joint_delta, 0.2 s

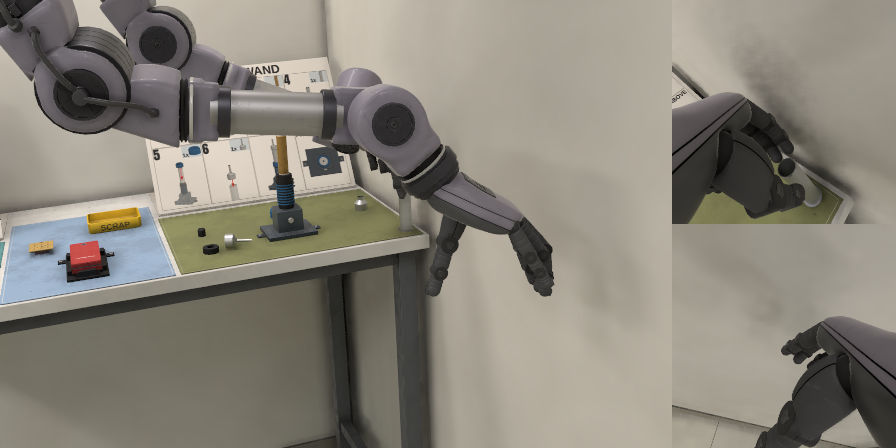R joints 21 -12 62 -16 -46 8, 601 -164 113, 0 0 -100, 100 0 0, 96, tips 15 -12 123, 26 105 124, 5 106 125, -16 106 122, -40 102 103. L joints 24 2 41 -46 -53 101, 575 390 82, 19 3 -98, -26 -96 -8, 33, tips 15 -23 125, 23 -71 126, 5 -70 126, -11 -40 66, -27 -38 59. Torso joints 654. Base. Camera 412 -1050 477, 3 95 -30, 100 -5 -7

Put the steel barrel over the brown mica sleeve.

L499500499498503504499t500499500i500501500m500501500r500500500l500500500 B500500500
